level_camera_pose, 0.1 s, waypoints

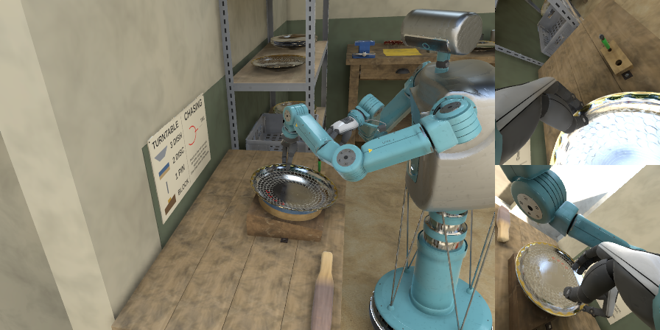R 250 589 1254, -46 88 -16, -74 -47 -48, 38, tips 15 21 124, 23 74 125, 7 74 125. L 107 674 1330, -16 93 -32, 12 -30 -95, 3, tips 15 -33 124, 24 -51 126, 6 -51 123. Base. Camera 811, -3 44 90, 100 6 0
R563647564454588484426453452038t500500500i500500500m500500500 L527669583484593468512470405003t500500500i500500500m500500500 B500500500

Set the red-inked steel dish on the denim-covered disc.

R562647563455588484426453452036t500501500 L526669583484594469512471405002t500498499i500497500m500499499
